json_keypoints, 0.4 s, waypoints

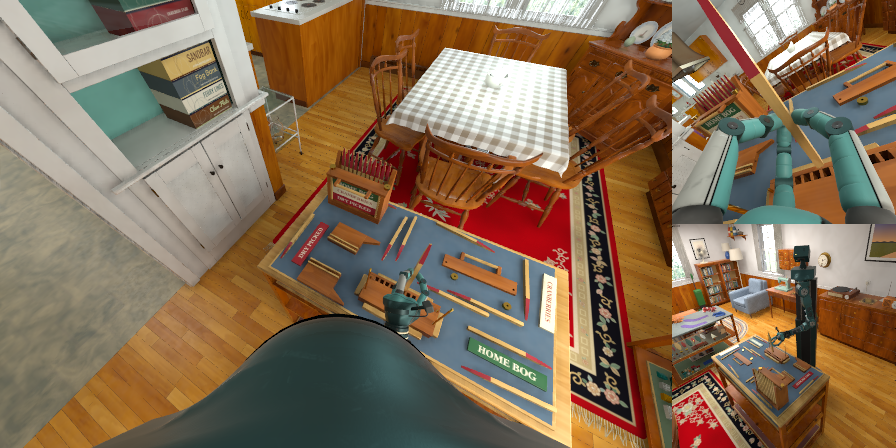R 391 -214 1040, 89 -43 -12, -30 -38 -87, 9, tips 0 -11 150, 16 9 153, -8 5 151. Base. Camera 103 1 1679, 59 1 -81, 1 -100 0
{"arm": {"points": [283.9, -162.1, 1053.4, 395.5, -208.6, 1052.3, 386.7, -219.9, 1026.7], "thumb": [0.0, -10.7, 150.0], "index": [16.3, 9.4, 153.1], "middle": [-8.2, 4.7, 151.0]}, "base": [0.0, 0.0, 0.000]}

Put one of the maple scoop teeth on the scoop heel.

{"arm": {"points": [278.9, -153.3, 1020.2, 386.2, -207.6, 1028.0, 381.4, -215.7, 1010.3], "thumb": [0.0, -7.8, 148.7], "index": [2.6, 2.0, 146.6], "middle": [-0.7, -0.3, 146.5]}, "base": [-0.3, 0.0, 0.000]}
